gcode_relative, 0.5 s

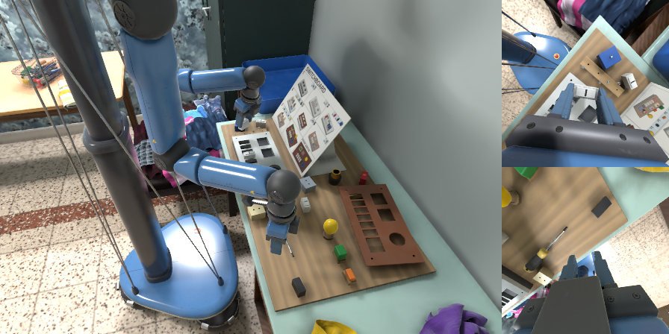R 299 -420 931, 0 0 -100, -50 -86 0, 33. L 340 145 926, -11 26 -96, 87 50 3, 42. Base. Camera 111 -872 1681, 18 70 -69, 97 -24 0

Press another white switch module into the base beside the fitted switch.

T2 G91 G1 X-5.4 Y-57.7 Z-0.8 A3.4 B2.3 C-17.7 S31.8
